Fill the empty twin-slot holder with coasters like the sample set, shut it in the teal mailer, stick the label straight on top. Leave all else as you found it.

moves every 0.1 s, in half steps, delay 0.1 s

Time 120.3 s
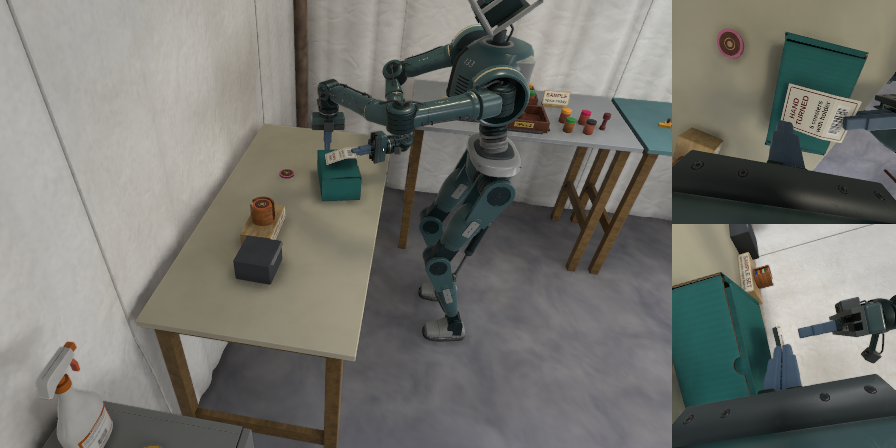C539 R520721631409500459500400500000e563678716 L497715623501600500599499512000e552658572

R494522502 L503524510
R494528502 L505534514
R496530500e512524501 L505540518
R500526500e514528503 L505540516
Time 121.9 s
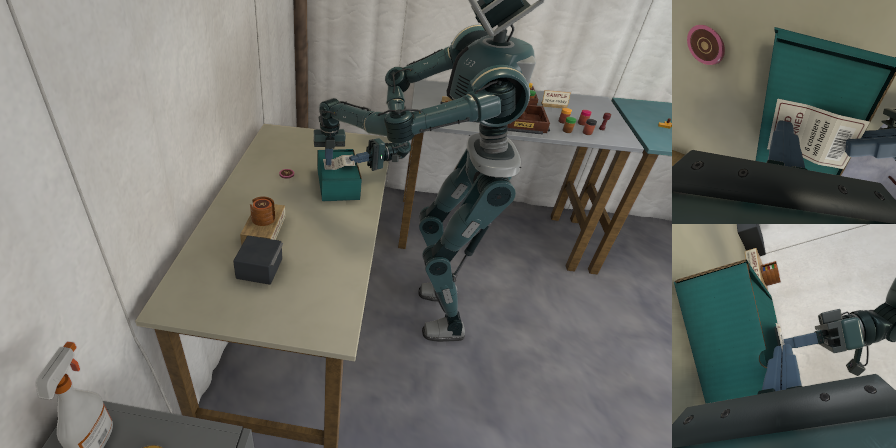C539 R519729631409500459500400500000e566685715 L498734628500600500599500512000e552668578

R500494500500500500512
R502492500
R502494500
R502500500
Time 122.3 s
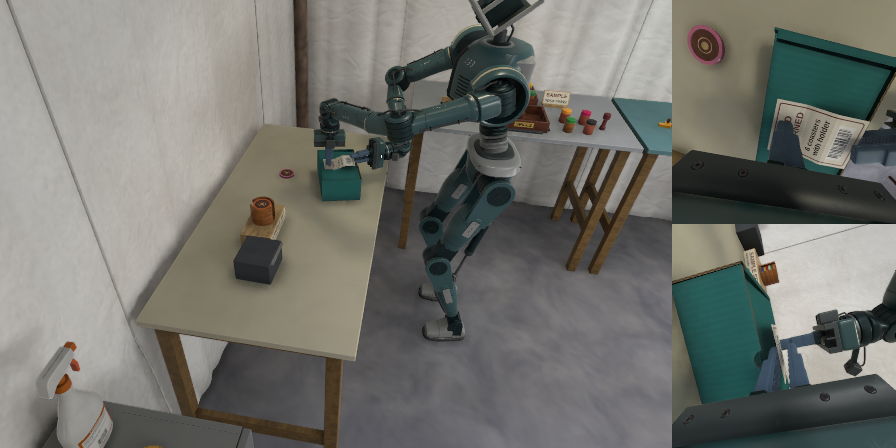C539 R519728632409500459500400500012e566685716 L498734628500600500599500512000e552668578

R502500502
R508500505
R519500509
R527500512
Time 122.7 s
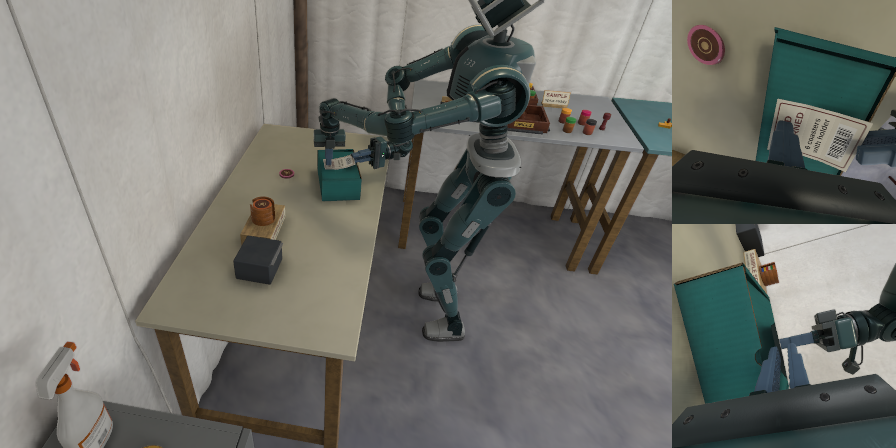C539 R521728633409500459500400500012e566685717 L498734628500600500599500512000e552668578

R527500518 L500512500
R520496533 L500500500
R513490547 L506488500
R506482570e517486573 L530480504
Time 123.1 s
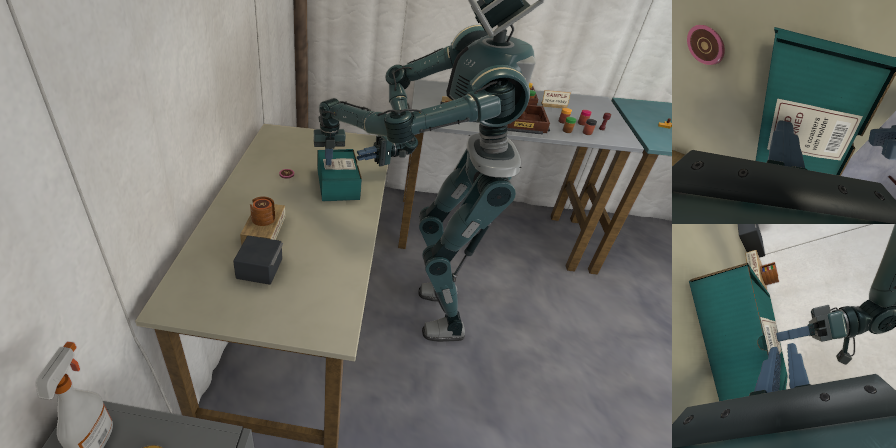C539 R526727639409501459499400500012e568684724 L499733628501600500599500512000e552667577

R504476586 L555482507
R500476594e534476596 L550500505
R498478588500500500528e540476592 L530518504
R498484566 L512526501
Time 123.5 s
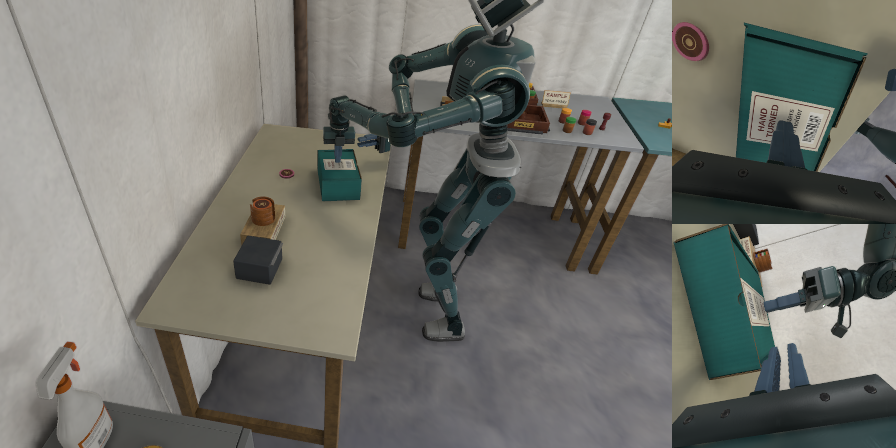C539 R526722658409501459499400500013e574680744 L508733629500600500599500512000e554668571

R499488540 L504524502
R499494518 L500516500
hold
hold
